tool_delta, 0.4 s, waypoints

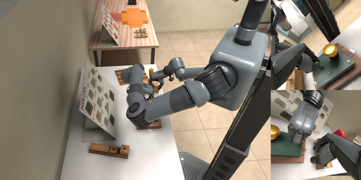R 125 862 939, -1 100 -1, -93 -1 38, 24, tips 17 26 124, 25 67 125, 6 67 125, -13 40 67. L 64 891 850, 2 100 4, -100 2 -2, 0, tips 17 -38 124, 24 -53 126, 6 -52 123, -14 -43 56. Base. Camera 1005, 0 69 73, 100 1 0

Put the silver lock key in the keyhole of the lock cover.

R500500500500500500501t500499500i500500500r500500500 L501501502500501500500t502489497i499508497m500503499r500501500 B500500500
